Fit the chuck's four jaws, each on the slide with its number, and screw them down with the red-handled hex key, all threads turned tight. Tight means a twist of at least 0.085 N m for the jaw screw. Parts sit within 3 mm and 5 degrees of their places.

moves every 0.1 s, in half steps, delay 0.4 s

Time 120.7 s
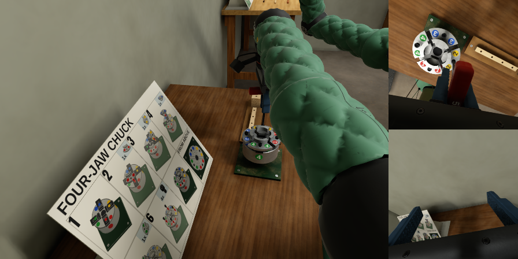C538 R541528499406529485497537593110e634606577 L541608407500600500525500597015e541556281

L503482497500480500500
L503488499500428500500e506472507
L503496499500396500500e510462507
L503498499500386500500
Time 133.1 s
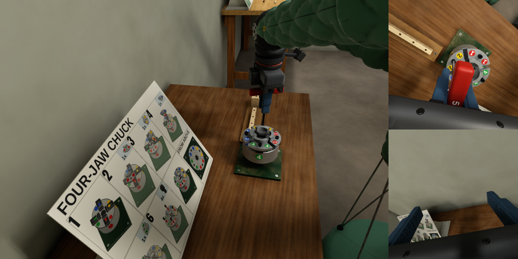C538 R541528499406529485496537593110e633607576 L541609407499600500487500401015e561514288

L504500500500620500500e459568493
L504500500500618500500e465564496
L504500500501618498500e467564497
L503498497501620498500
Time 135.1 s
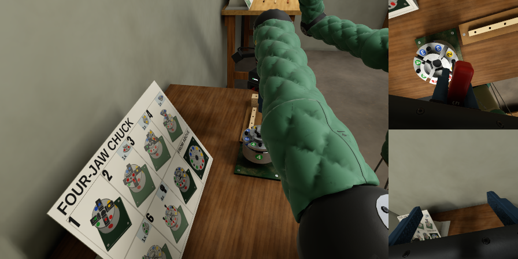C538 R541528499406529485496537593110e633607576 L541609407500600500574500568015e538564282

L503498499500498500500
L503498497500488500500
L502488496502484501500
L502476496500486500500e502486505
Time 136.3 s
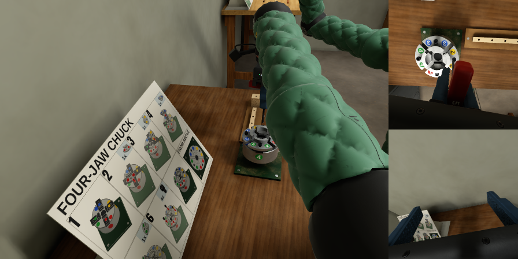C538 R541528499406529485497537593110e633607576 L540604406500600499528500596015e541555281

L491494492500384500500e516458503
L491494492500384500500e517458505
L491494492500382500500e519456506
L491494492500384500500e518458508
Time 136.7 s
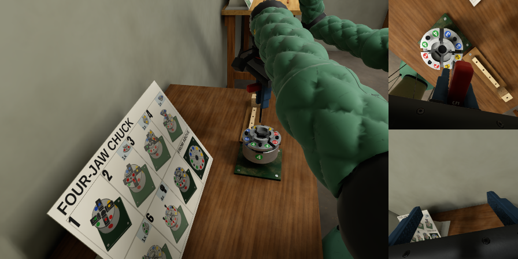C538 R541528499406529485497537593110e633607576 L538603405500600500448500585015e545546279

L491494492499384502500e519458511
L491494492500384500500e521456511
L491496492500386500500e523454512
L491494492500382500500e524452515
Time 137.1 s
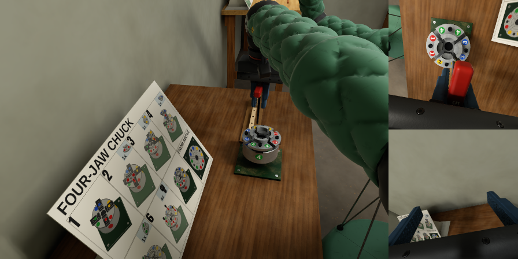C538 R541528499406529485497537593110e633607576 L536603404500600500401500517015e550536279

L491496492500384500500e525452517
L491496490502384501500e526452520
L491496490502384501500e527452523
L491496492500384500500e528452527
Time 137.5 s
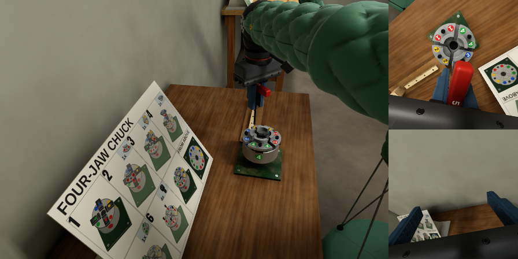C538 R541528499406529485497537593110e633607576 L533603403500600500416500445015e555527280

L489496491500384500500e532450533
L491496492500386500500e533448536
L491494492500394500500e533452536
L492494492500408500500e525458537
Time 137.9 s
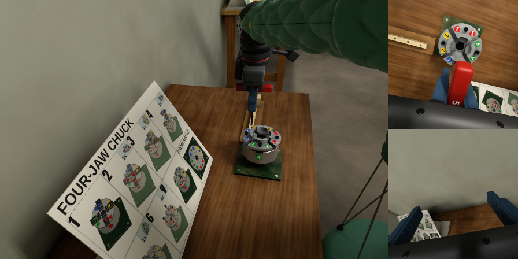C538 R541528499406529485497537593110e633607576 L531602401500600500488500401015e562516282

L494496493500424500500e521468533
L496496494501442503500
L500498496501466503500
L502496496500486500500
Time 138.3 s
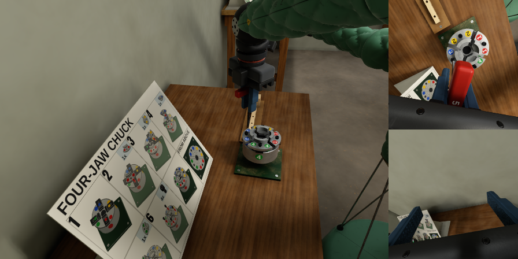C538 R541528499406529485497537593110e633607576 L529602400500600500562500422015e571504288

hold
hold
L504512500
L506524502500502500500
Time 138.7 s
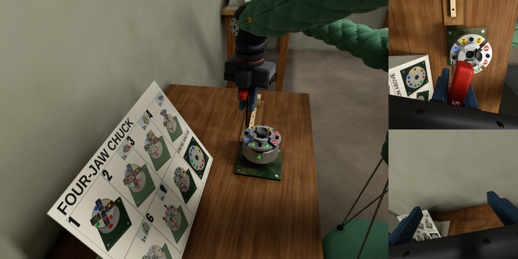C538 R541528499406529485497537593110e633607576 L528602399499600500586501450015e576497292

L504522502
L502512501
L503506499
L503504497
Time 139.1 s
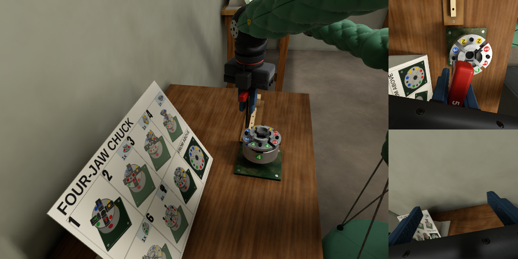C538 R541528499406529485497537593110e633607576 L528604399500600500586500449015e575498292

L502502496
L501504498
hold
hold
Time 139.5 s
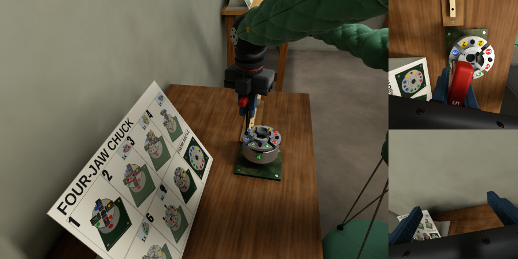C538 R541528499406530485497537593110e633607576 L528607400500600500586500449015e574499293

hold
L503498499502546501500e473528491
L503498499502594501500
L501498498500614500500e445568466
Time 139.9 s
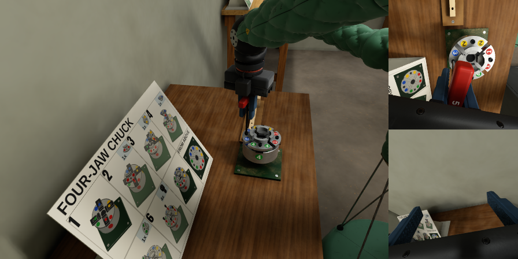C538 R541528499406529485497537593110e633607576 L528608400500600500586500449015e573500293

L501498498501614498500e449568472
L502498501502614501500
L502498501502616501500e453570478
L502498501500616500500
